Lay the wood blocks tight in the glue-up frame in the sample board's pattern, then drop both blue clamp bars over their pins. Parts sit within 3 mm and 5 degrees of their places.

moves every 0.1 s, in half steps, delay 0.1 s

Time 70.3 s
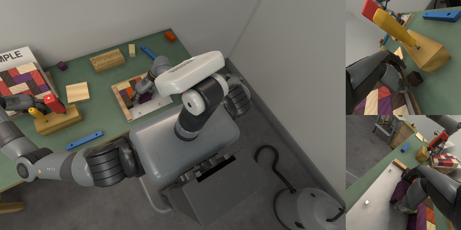C566 R484715370498600498412498452070t516503624i527589625m506590625r487542557e592675372 L354707344493597524410504457045t517484624i526422625m506422625r487460566e404661273

Rt500498500i500503500m500503500
R501498501500500503500t500498500
R503490500495498512500i500502500m500502500r500499502
R504482496488498519500t501499500r500499505
R494482492486498522500i500501500r500498506 L501500499501500501500
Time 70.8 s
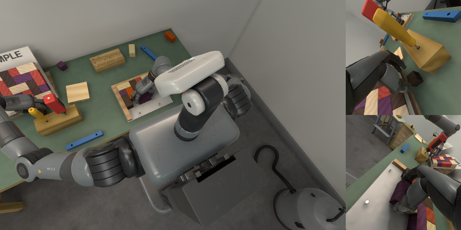C566 R484714370494600496413493452076t516500623i528592625m506593625r487542557e593675371 L354707344493597524410504457045t517484624i526422625m506422625r487460566e404661273

R480486490489498522500r500499506
R470492489494500513500r500499504
R465498488
R472500489r500500501
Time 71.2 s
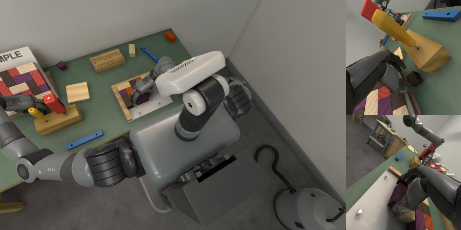C566 R480711367480597488415477452077t516500623i528593625m506593625r487540564e594677369 L354707344492597524410504457045t517484624i526422625m506422625r487460566e404661272

R483498493
R497498500
R507498504
R507500504
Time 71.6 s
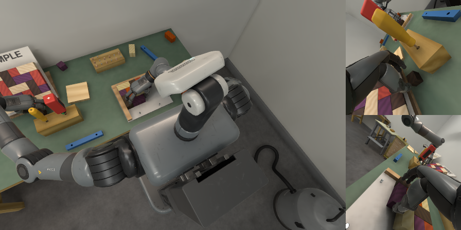C566 R476711366480597488415477453078t517499623i528593625m506593625r487540565e591678370 L354707344492597524410504457045t517484624i526422625m506422625r487460566e404661272

Rr500500501
hold
hold
R504478501 L500498500
R505460507500502500500t500498500i500502500m500502500
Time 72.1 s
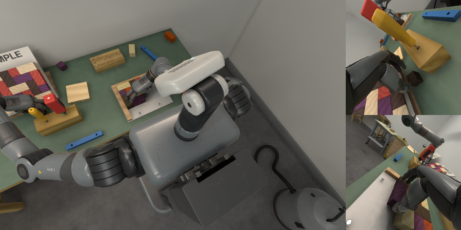C566 R476711367480597488415477453077t517500623i528593625m506593625r487540566e592678369 L354707344492597524410504457045t517484624i526422625m506422625r487460566e404661272

R499464526500514500500
R493476544500526497500t500499500m500502500
R491486556501534496500
R489496557503536497500
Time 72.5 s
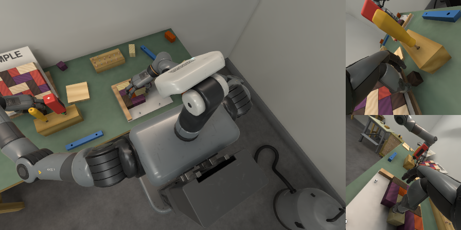C566 R476704372480598490410478462081t516498623i528595625m506595625r487540566e592676371 L354707344492597524410504457045t517484624i526422625m506422625r487460566e404661272

R488500556501536499500
R486500557501538496500e485516492
R488500559501538496500
R488500559501538496500
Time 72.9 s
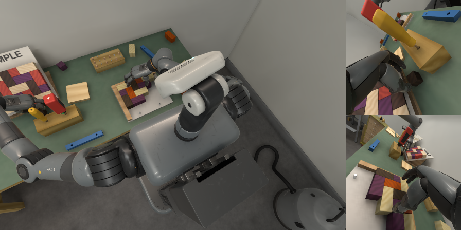C566 R474703385481598497403481488081t517498623i528595625m506595625r487540566e590678370 L354707344492597524410504457045t517484624i526422625m506422625r487460566e404661272

R488498559501536496500
R487500560500536497500
R488500559500536497500
R486500557501538496500
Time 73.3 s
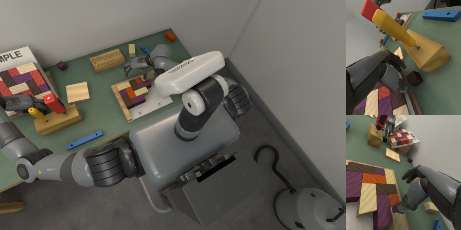C566 R471703399484599501403484516081t517498623i528595625m506595625r487540566e585680370 L354707344492597524410504457045t517484624i526422625m506422625r487460566e404661272

R486500557501538496500
R488500559500536497500
R487498560500536497500
R488500559498536496500
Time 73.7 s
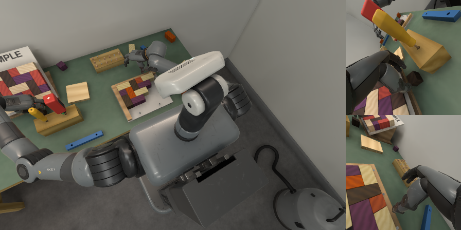C566 R468703412488599505411487543081t517498623i528595625m506595625r487540566e577682371 L354707344492597524410504457045t517484624i526422625m506422625r487460566e404661272

R486500557500536497500
R486500557500536497500
R488500559498538496500
R487500560498538496500
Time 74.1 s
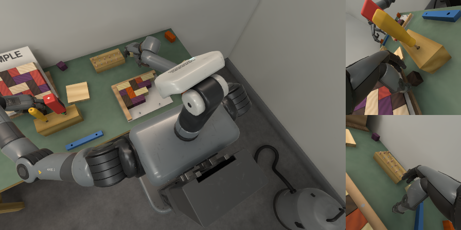C566 R466704426492600506426490567081t517498623i528595625m506595625r487540566e567682373 L354707344492597524410504457045t517484624i526422625m506422625r487460566e404661272

R487500560499536499500
R488500559499536499500
R488502559499536499500
R488506559499536499500
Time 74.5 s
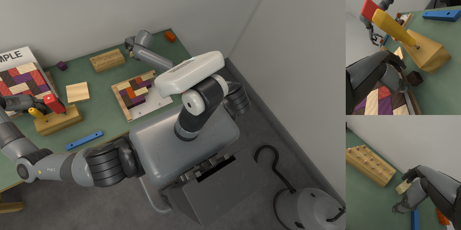C566 R463704439496600505448493585081t517498623i528595625m506595625r487540566e556678375 L354707344492597524410504457045t517484624i526422625m506422625r487460566e404661272

R489512557497536497500
R489514554497536497500
R489516549497534500500
R491516540499526501500
